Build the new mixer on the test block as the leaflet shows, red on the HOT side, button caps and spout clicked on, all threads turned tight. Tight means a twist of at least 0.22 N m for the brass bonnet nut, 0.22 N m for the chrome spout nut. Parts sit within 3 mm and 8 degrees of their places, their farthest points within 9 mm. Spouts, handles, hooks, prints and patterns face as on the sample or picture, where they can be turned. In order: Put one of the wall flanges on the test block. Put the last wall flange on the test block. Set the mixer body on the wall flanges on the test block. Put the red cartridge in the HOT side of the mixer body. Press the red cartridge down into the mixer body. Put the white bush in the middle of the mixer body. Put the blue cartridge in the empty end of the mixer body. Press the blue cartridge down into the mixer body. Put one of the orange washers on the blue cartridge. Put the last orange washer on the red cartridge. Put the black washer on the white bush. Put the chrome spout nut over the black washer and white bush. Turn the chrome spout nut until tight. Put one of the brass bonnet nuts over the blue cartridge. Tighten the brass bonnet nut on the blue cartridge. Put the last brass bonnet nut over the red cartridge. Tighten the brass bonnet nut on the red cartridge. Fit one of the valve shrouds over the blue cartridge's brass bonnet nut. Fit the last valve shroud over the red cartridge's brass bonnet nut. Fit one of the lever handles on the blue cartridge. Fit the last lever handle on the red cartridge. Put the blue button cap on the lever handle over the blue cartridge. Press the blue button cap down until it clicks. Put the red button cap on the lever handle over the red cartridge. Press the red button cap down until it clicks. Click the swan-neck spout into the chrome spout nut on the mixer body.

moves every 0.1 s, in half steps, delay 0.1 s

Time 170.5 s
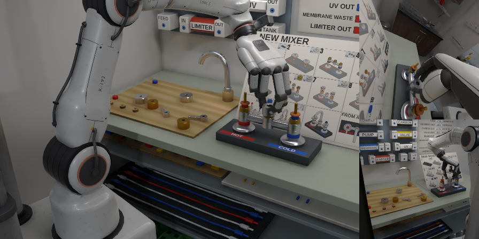C525 R562611507503600493543492410032t521538676i534591679m509591678r486561579l469559572e468530468

Rt499499500i500501500m500502500
R497498499500494500500t500499500i500502500m500502500
R497498499500484500500t500497499i499503499m500503499
R499498498500466500500t500495500i499508499m500506499r500500505l500500504
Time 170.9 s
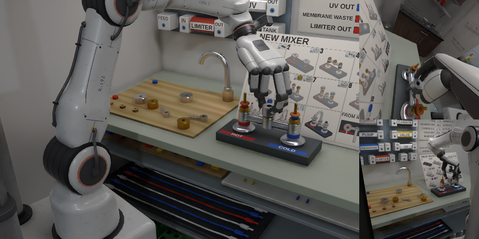C525 R562611507503600493548492413037t520536676i534594678m509595678r486560579l469559572e467529467

R498498496500446500500t501497500i500506499m500506499r500499505l500498504
R496498496502432499500i500504500m500504500r500498510l501497508
R496496496502420499500m500500501r499499506l501498504
R496496497502414499500r499500505l502497505
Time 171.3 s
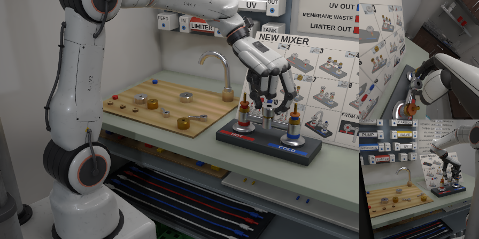C525 R562611507505600495584493447046t521533676i534600678m509600677r486558589l469557579e455524455

R498496496502414499500t500501500r500500503l501498504
R497498495502420499500r500500503
R497496495504430498500r500500503l500500502
R498496496504442498500r500499502l500501502
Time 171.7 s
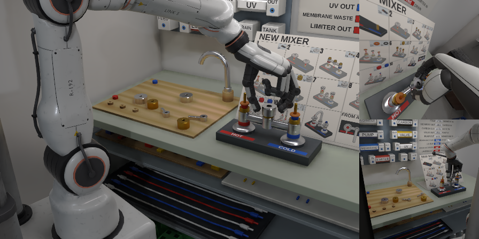C525 R561612507505600498600495504044t521534676i534600678m509599678r486558592l470555583e443523444

R500496496504452498500
R500498496504458498500
R500498496503460501500
R501498497503462501500
